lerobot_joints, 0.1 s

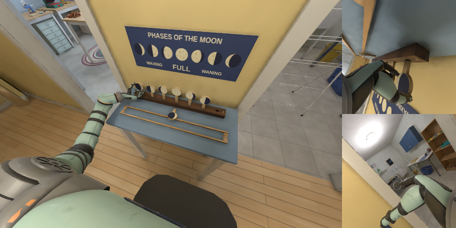R joints 8 130 27 134 -154 61 -6, 483 -224 1317, 80 59 -5, 59 -81 -3, 81, tips 13 -10 103, 18 89 104, 3 90 105. L joints 16 37 15 76 -89 65 -41, 576 416 889, 97 -14 22, 0 84 54, 34, tips 12 -7 104, 13 -70 105, 6 -38 52. Torso joints 233. Base. Head 20 46. Camera 137 28 1348, 54 23 -81, 34 -94 -5
{"right_j1.pos": 8.4, "right_j2.pos": 130.2, "right_j3.pos": 27.4, "right_j4.pos": 133.6, "right_j5.pos": -154.1, "right_j6.pos": 61.2, "right_j7.pos": -5.8, "right_grip.pos": 100, "right_thumb_x.pos": 12.6, "right_thumb_y.pos": -10.3, "right_thumb_z.pos": 103.3, "right_index_x.pos": 17.8, "right_index_y.pos": 89.0, "right_index_z.pos": 104.3, "right_middle_x.pos": 3.4, "right_middle_y.pos": 89.6, "right_middle_z.pos": 105.3, "left_j1.pos": 15.9, "left_j2.pos": 36.7, "left_j3.pos": 15.4, "left_j4.pos": 76.1, "left_j5.pos": -88.9, "left_j6.pos": 65.5, "left_j7.pos": -40.9, "left_grip.pos": 42, "left_thumb_x.pos": 12.1, "left_thumb_y.pos": -7.4, "left_thumb_z.pos": 104.4, "left_index_x.pos": 12.8, "left_index_y.pos": -69.8, "left_index_z.pos": 105.5, "left_middle_x.pos": 5.6, "left_middle_y.pos": -38.1, "left_middle_z.pos": 52.4, "t1.pos": 233.0, "forward.pos": 0.0, "left.pos": 0.0, "turn_left.pos": 0.0, "pan.pos": 19.8, "tilt.pos": 46.5}

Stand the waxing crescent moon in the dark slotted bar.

{"right_j1.pos": 8.5, "right_j2.pos": 130.2, "right_j3.pos": 27.4, "right_j4.pos": 133.6, "right_j5.pos": -154.1, "right_j6.pos": 61.3, "right_j7.pos": -5.8, "right_grip.pos": 100, "right_thumb_x.pos": 12.6, "right_thumb_y.pos": -10.3, "right_thumb_z.pos": 103.3, "right_index_x.pos": 17.8, "right_index_y.pos": 89.0, "right_index_z.pos": 104.3, "right_middle_x.pos": 3.4, "right_middle_y.pos": 89.6, "right_middle_z.pos": 105.3, "left_j1.pos": 16.0, "left_j2.pos": 36.4, "left_j3.pos": 15.3, "left_j4.pos": 75.2, "left_j5.pos": -88.7, "left_j6.pos": 65.5, "left_j7.pos": -42.0, "left_grip.pos": 24, "left_thumb_x.pos": 12.6, "left_thumb_y.pos": -18.7, "left_thumb_z.pos": 103.6, "left_index_x.pos": 13.1, "left_index_y.pos": -59.2, "left_index_z.pos": 104.5, "left_middle_x.pos": 5.6, "left_middle_y.pos": -38.1, "left_middle_z.pos": 52.3, "t1.pos": 233.1, "forward.pos": 0.2, "left.pos": -0.1, "turn_left.pos": 0.0, "pan.pos": 19.8, "tilt.pos": 46.5}
